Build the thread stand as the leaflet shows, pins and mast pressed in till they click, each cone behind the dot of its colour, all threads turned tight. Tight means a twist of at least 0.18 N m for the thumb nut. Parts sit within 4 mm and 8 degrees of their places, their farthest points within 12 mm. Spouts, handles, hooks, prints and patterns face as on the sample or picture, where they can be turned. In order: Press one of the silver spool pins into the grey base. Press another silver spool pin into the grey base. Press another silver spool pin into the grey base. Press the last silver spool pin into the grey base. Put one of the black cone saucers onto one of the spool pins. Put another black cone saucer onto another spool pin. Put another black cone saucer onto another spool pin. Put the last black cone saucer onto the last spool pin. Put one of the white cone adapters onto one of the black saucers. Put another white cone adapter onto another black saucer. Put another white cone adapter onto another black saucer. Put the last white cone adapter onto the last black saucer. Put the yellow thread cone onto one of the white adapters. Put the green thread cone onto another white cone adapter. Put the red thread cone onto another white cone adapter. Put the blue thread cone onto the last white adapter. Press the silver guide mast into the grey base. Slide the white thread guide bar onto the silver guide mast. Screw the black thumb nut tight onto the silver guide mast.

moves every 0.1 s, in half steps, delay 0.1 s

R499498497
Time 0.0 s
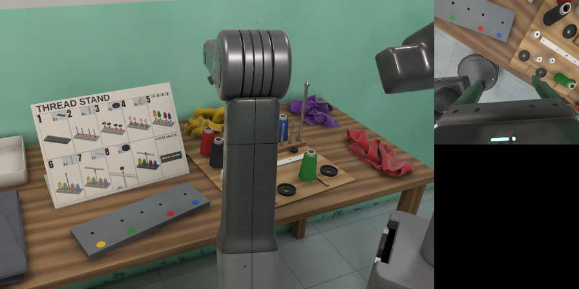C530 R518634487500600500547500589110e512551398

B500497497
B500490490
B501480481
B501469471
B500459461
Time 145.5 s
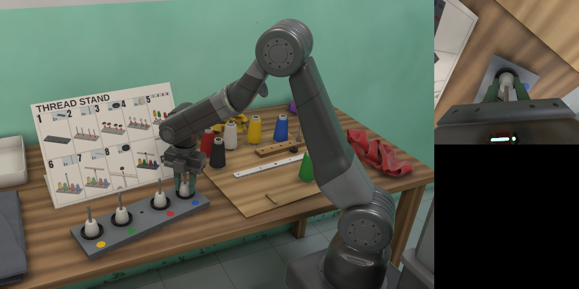C530 R480686506500600500594500465033e535565465

R503498499500500500511
hold
hold
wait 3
R502496501
R502484501
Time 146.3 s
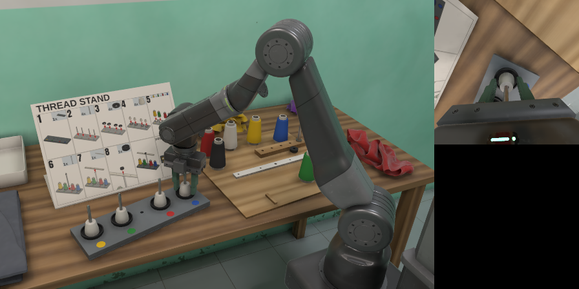C530 R480686506500600500594500465044e535565465

R504466502
R512440516
R524424531500500500497
R536426551
R546438566
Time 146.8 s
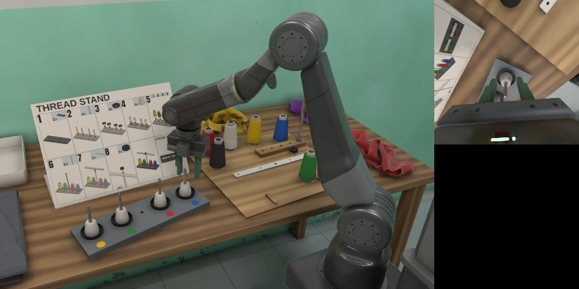C530 R483673510500600500594501465044e542561464

R554452577
R555460582
R557470583
R559476584
R560480587
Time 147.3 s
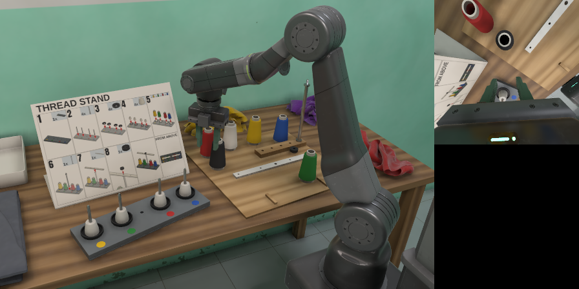C530 R497662532500600500594500465041e551558470

R560482587
R560486587
R560486587
R560486587
R560488587
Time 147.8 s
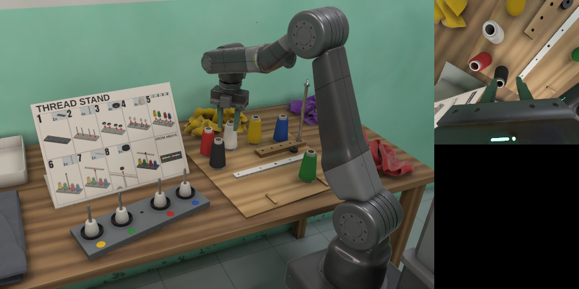C530 R513658556500600500594500465041e555560481

R559488584
R559492584
R560496587
R560502587
R555514582
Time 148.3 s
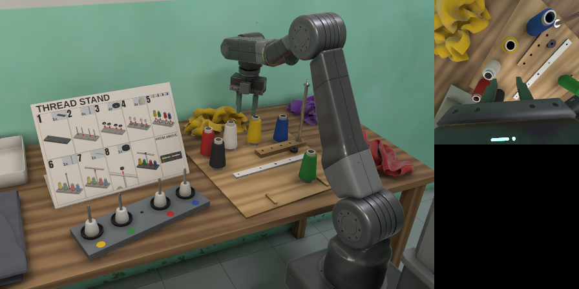C530 R528656579500600500594500465041e558566495

R548526571
R532532547
R516530520
R504516505
R503506499
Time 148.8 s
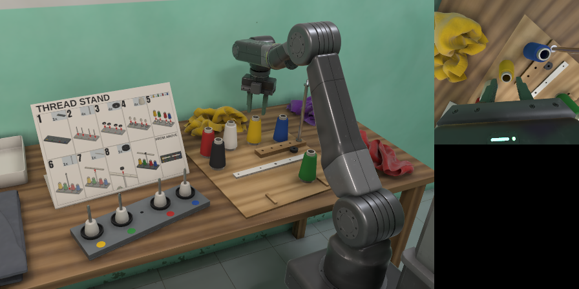C530 R537663593500600500594500465041e559574507

hold
hold
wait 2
R497498496
hold
hold
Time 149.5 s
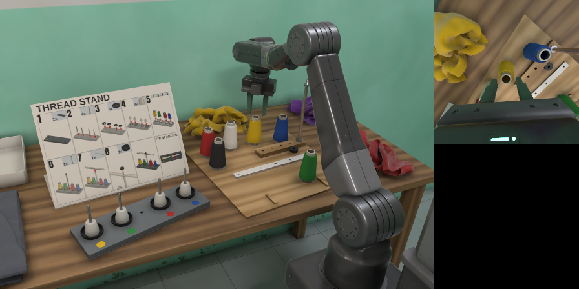C530 R537664593500600500594500465041e559574508

hold
R500510500
R500520500
R501522498
R501518498
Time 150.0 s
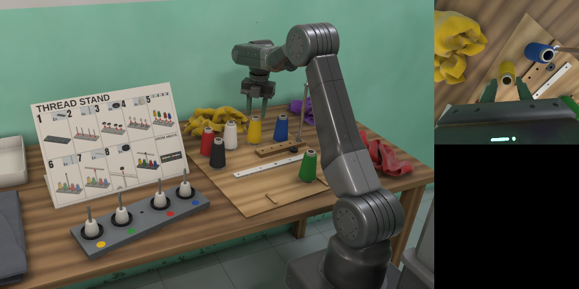C530 R537666593500600500594500465041e559575508

R501510498
hold
hold
R499498497500500500479
hold
hold
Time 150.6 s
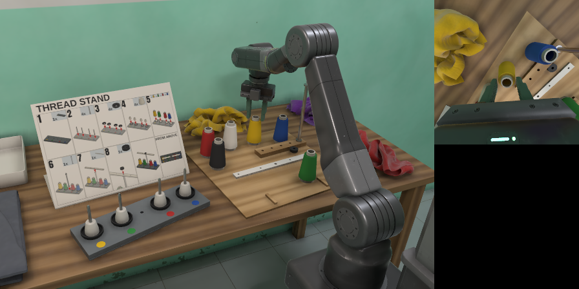C530 R537668593500600500594500465041e558576509

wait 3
R501500498500500500494
hold
hold
R501482498
R501462498
R497428494
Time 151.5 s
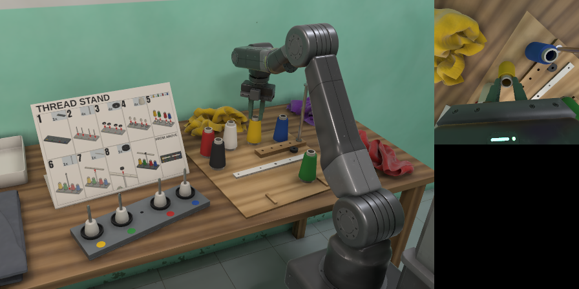C530 R537667593500600500594500465026e559575509

R492404486
R482394474
R472398464
R459410450500498500500
R448424437
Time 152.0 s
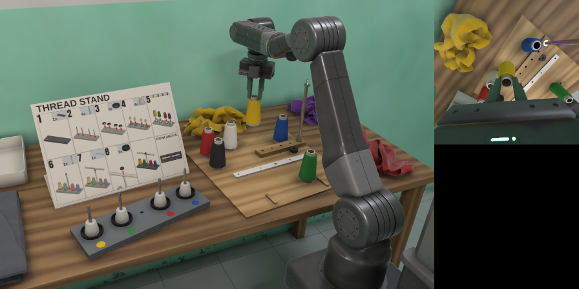C530 R533644588500600500594500465026e560569501

R437444427
R434460421500498500500
R431474417
R429486413
R428496415
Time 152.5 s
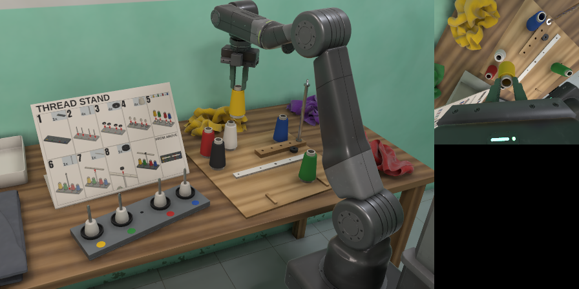C530 R517631569500600501594500467026e558562486

R428500415499498502500
R429502413
R429502413500498500500
R429502413500498500500
R429502413
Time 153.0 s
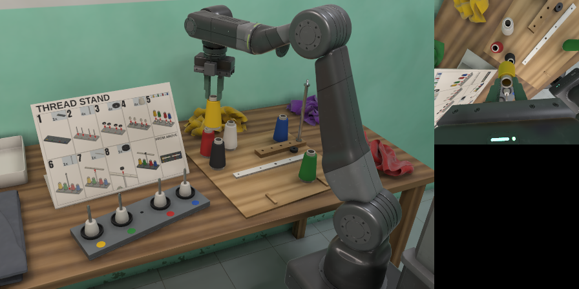C530 R497631546500600501595500468026e554558474

R429500413499498502500
R429502413
R430504414500498500500
R429502416500498500500
R429502416
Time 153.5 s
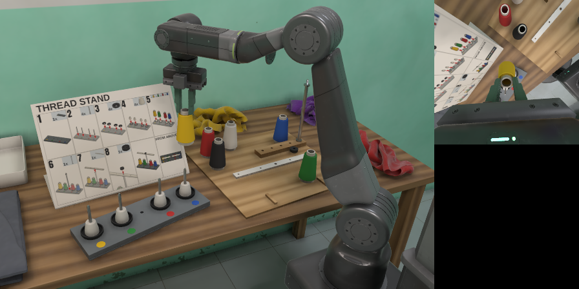C530 R477632523500600501595500470026e548558465

R430502414499498502500
R430502414
R430502414
R429502416500498500500
R429502416
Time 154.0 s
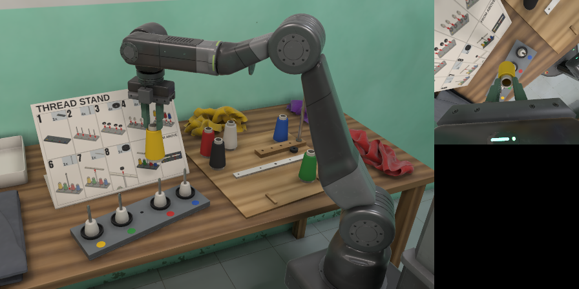C530 R458633500500600500596500471026e539561458

R430502414499498502500
R430504414499498502500
R430506414
R429508416500498500500
R431512417
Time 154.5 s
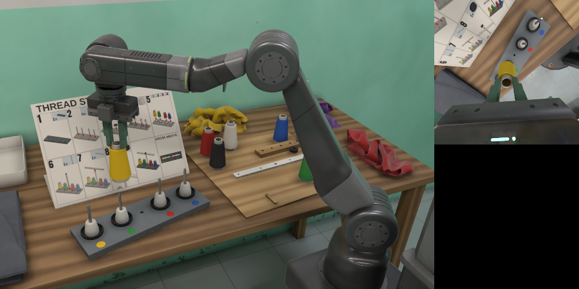C530 R438635478500600500596500472026e527568450

R437516423499498502500
R455520444
R474520468
R491510488
hold
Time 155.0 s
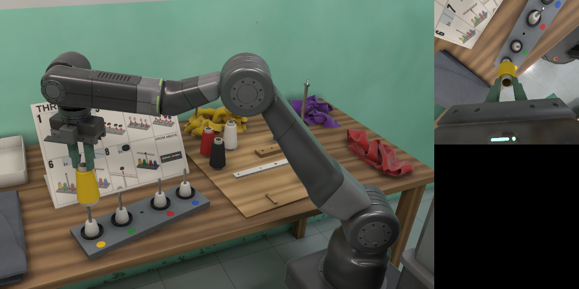C530 R424640461500600500596500474026e515577443

hold
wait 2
R503498499
R504498500
hold
R504498500
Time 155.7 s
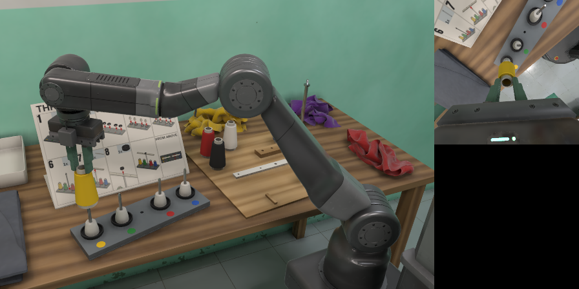C530 R424640460500600500596500474026e515577443

hold
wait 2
R502508501
R502518501
R502530501
R502540501
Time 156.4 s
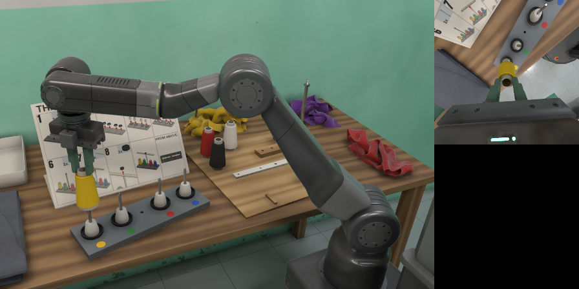C530 R424643460500600500596500474026e515577443

R503558499
R503572499
R503568499
R503554499
R503534499
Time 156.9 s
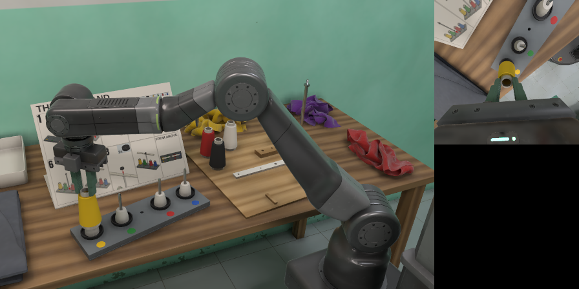C530 R424657460500600500596500474026e513579443

R503518499
R502506501
hold
hold
hold
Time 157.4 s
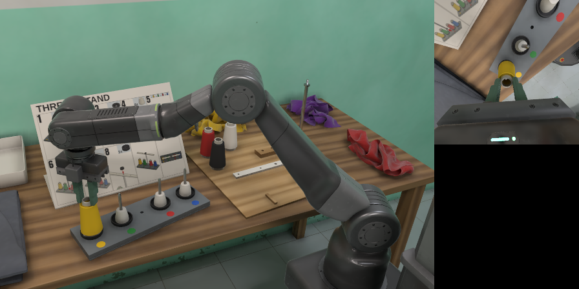C530 R424664461500600500596500474026e512580444

R501498498500500500512
hold
R503498499
hold
hold
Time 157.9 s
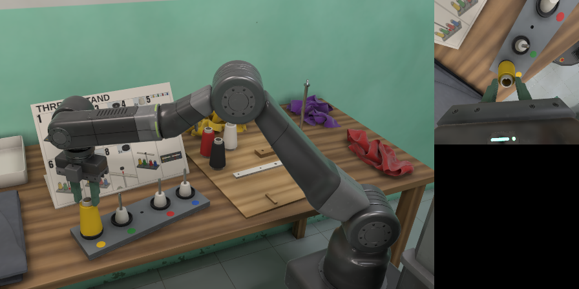C530 R424664460500600500596500474038e512580443

hold
R504490500500500500504
R506476501
R527466513
R562466529
R589476541
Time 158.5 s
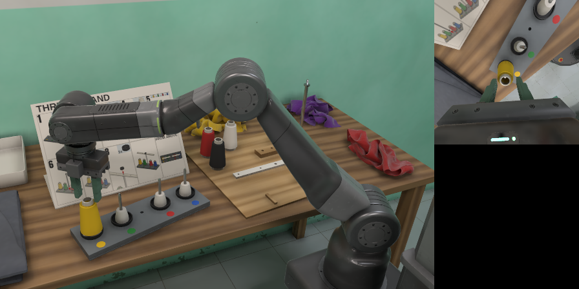C530 R426660461500600500596500474042e514578444

R600488547
R603496549
R603498549
R601500548
R601500548
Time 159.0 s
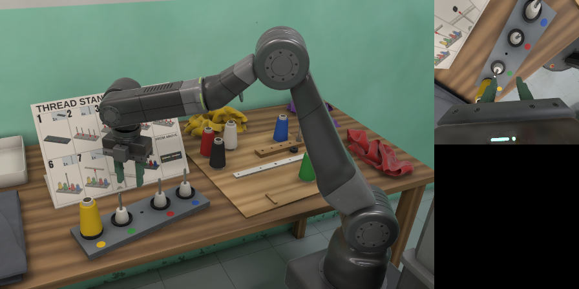C530 R451657474499600500596501474042e533563449

R603500549
R603498549
R601498548
R601500548
R601500548
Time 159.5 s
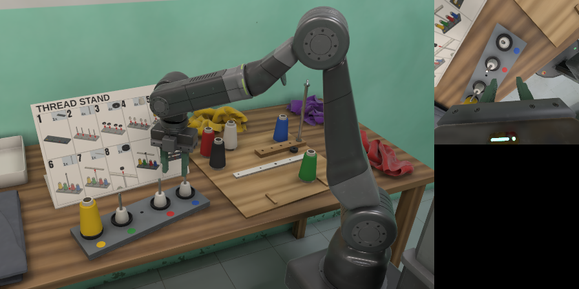C530 R478658487499600500596500474042e552554452

R603500549
R603498549
R603498549
R601500548
R601500548
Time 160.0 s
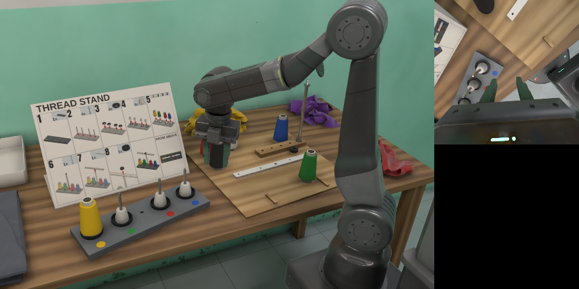C530 R505658500499600500596500474042e568550453

R601500548
R601500548
R600500550
R600500550
R600500550
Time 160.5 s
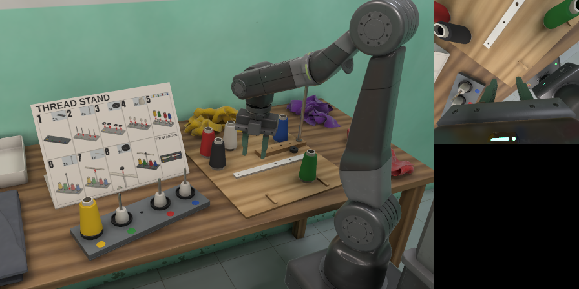C530 R529658512499600500596501474042e579548452

R600500550
R602500551
R602500551
R599504549
R597510548
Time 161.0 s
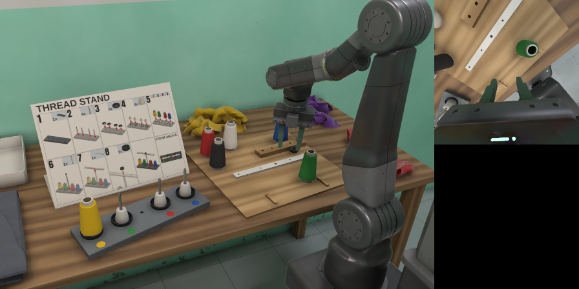C530 R559658526499600500596501474042e583548454

R578518540
R549524527
R522522514
hold
hold
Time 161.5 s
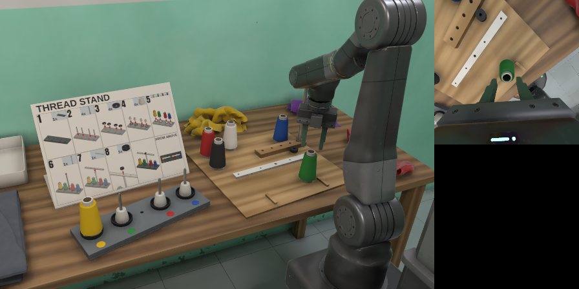C530 R576663535499600500596501474042e583549461

hold
R501500498
R501502498
R500510500
R500520500
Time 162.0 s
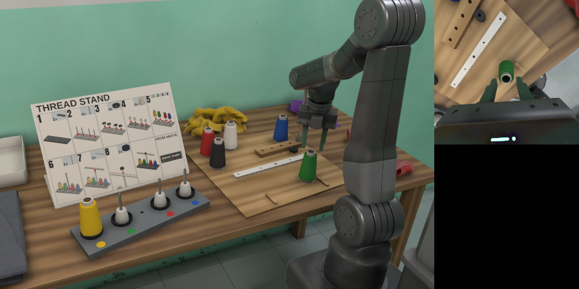C530 R576664535500600500596500474042e583549462

R500524500
R498520499
R498510499
hold
hold
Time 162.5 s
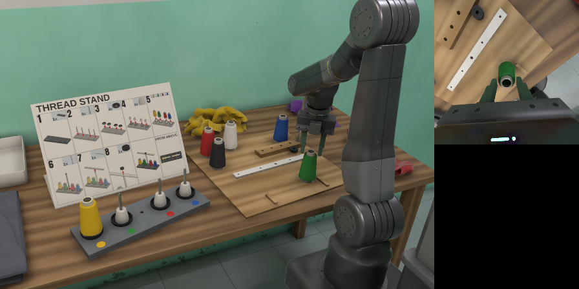C530 R576668535500600500596500474042e582550465

R501500498500500500478
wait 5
R500498500500500500493
R500498500500500500504
hold
hold
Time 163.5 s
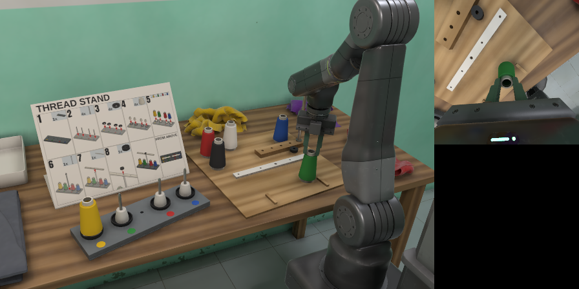C530 R576668535500600500596500474026e582550465

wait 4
R498500499
hold
R498498499
hold
hold
R497484496
R489468494
R462458482
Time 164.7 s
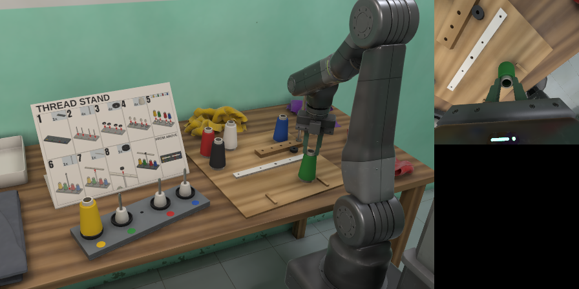C530 R575667535500600500596500474026e582550464

R430456469
R411460459
R406466456
R406472456
R403474456
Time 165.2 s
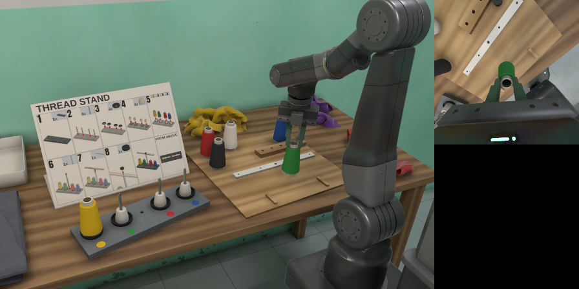C530 R558657527501600500596499474026e583548454

R401474456
R401474456
R403476456
R403478456
R401476456
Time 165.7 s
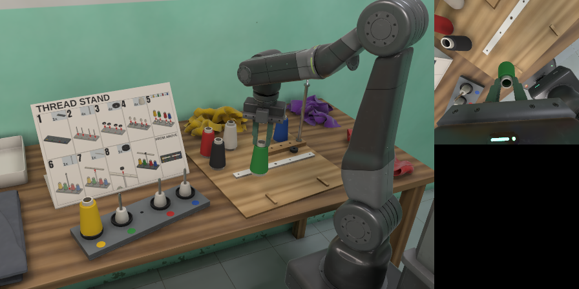C530 R532651515501600500596499474026e581548451

R401476456
R403478456
R403478456
R403476456
R401476456
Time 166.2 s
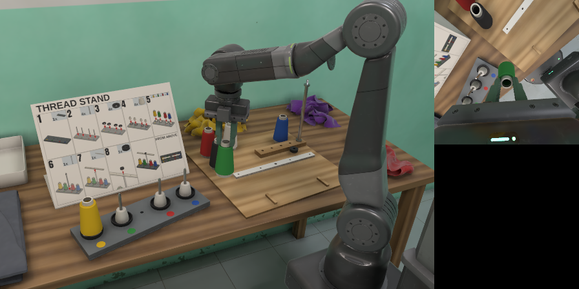C530 R506645504501600500596500474026e573549451

R403476456
R403478456
R403476456
R405478457
R405478457
